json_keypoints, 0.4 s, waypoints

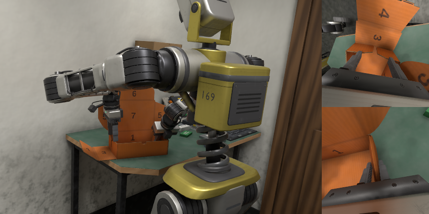R 419 -123 836, 57 -10 -82, -19 -98 -1, 20. L 457 94 879, -1 -10 -100, 98 -19 1, 76. Base. Camera -542 572 1257, 79 -57 -21, -57 -82 8
{"right": {"points": [351.5, -111.3, 934.0, 423.3, -103.7, 836.0, 415.7, -143.2, 835.6]}, "left": {"points": [458.8, 105.7, 998.1, 504.4, 84.9, 879.0, 410.4, 102.8, 878.3]}, "base": [0.0, 0.0, 0.000]}

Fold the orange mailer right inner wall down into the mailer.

{"right": {"points": [352.6, -114.5, 932.3, 422.6, -114.5, 833.8, 417.0, -142.2, 833.8]}, "left": {"points": [459.2, 106.0, 988.0, 503.8, 85.4, 868.4, 409.1, 103.5, 868.8]}, "base": [-0.1, -0.2, 0.000]}
